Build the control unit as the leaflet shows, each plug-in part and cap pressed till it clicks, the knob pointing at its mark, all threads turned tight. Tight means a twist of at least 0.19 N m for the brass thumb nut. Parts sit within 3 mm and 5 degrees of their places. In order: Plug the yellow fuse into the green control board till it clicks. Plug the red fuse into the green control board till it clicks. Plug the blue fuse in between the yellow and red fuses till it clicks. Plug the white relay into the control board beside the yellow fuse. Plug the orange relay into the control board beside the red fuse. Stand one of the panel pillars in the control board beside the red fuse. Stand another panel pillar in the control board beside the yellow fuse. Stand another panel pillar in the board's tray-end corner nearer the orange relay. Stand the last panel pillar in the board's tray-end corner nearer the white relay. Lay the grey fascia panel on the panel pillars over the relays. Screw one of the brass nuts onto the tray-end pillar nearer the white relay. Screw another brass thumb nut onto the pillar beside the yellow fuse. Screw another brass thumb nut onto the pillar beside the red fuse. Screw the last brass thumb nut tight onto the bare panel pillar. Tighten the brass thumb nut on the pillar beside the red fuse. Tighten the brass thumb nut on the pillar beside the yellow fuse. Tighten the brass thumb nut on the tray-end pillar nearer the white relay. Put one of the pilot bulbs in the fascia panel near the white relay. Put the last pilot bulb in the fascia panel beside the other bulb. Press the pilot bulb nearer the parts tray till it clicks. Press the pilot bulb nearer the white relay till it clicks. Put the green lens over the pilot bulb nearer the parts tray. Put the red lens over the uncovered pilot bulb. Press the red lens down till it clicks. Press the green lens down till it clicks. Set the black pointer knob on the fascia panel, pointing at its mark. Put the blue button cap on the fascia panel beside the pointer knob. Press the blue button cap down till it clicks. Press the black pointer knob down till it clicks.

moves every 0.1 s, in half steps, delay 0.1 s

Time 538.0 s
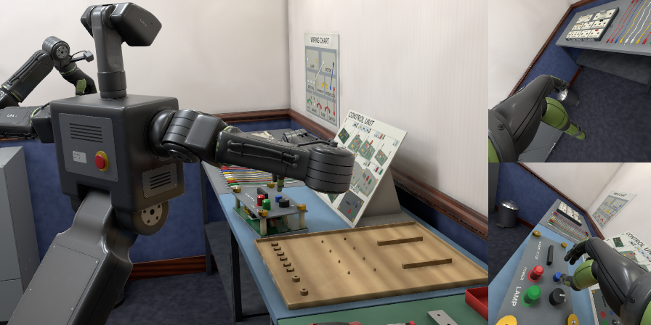C514 R520609632489593535497464593028t515525625i524568625m507568625r490540566l479539559e539571518 L367562712500600500469500405096t515512623i521394624m504394625r487393622l472396602e311561654

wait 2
Rt504502500i500504501m500501500
Rt527514497i502523500m500512503r500499507l500500501
Rt547534485i503550491m500542502r499507532l500500514
Rt547551469i502559479m498570487r494547553l493522541
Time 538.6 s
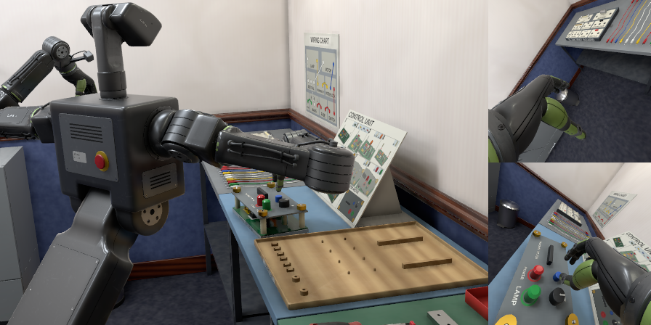C514 R520610632489593535497465593030t523528625i524575626m507571626r490540567l478539560e539571518 L367562712500600500469500405096t515512623i521394624m504394625r487393622l472396602e311561654

Rt522559457i501547476m498566477r494592534l482565537
Rt496549462i500528480m498544474r494592503l479577514
Rt486531475i500513489l486559489
Rt494511490i499501499m499505495l497523487
